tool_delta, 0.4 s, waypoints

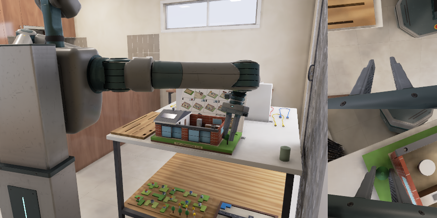R 301 431 1108, -24 95 -18, -54 2 84, 32. L -424 300 1385, 0 100 0, -40 0 -92, 39. Base. Camera 478, 0 25 97, 100 2 0

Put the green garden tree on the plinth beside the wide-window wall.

R498500506500500500490 L499500500500500501500 B500499500
